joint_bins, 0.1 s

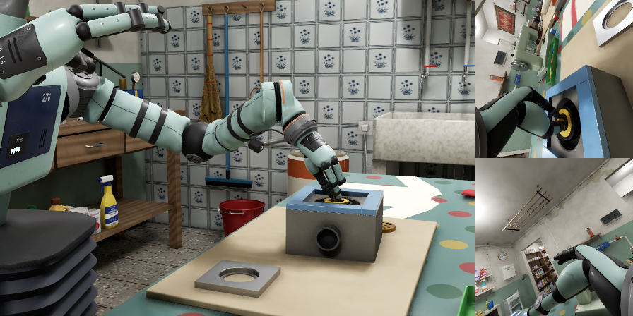R joints 16 39 58 125 -99 69 -154, 423 -399 353, 47 88 -3, 81 -42 42, 81, tips 13 -10 103, 18 89 104, 3 90 105. L joints 70 33 -34 90 69 -83 8, 658 67 109, 38 16 -91, -50 87 -5, 1, tips 13 -28 104, 14 -46 106, 6 -38 53. Torso joints 146. Camera 581 -894 326, -10 98 -16, 100 10 -1

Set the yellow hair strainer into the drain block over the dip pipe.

128 128 128 128 128 128 128 255 128 128 128 128 128 128 128 128 128 126 128 127 128 126 130 127 1 128 128 128 128 128 128 128 128 128 128
